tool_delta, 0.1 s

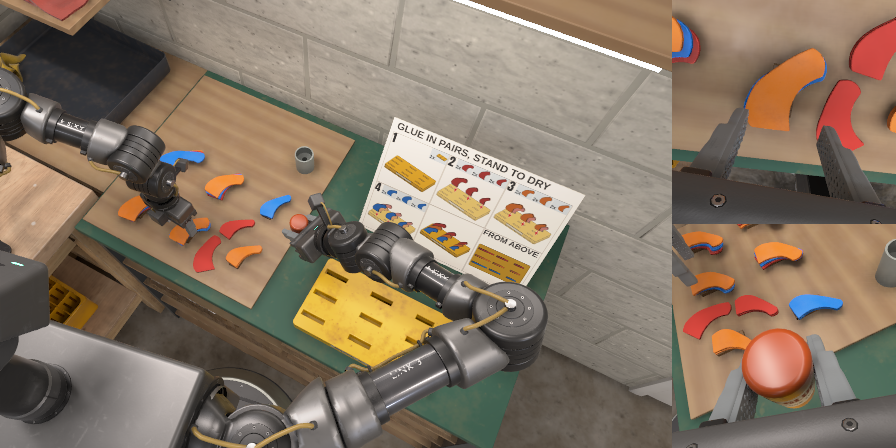R -79 958 466, -57 64 51, 67 0 74, 39. L -356 1034 509, 0 100 0, 84 0 -54, 59. Base. Camera 1116, 1 90 44, 100 -1 0

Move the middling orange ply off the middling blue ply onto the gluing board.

R500500500500500500490 L504488499500500512500 B500500500
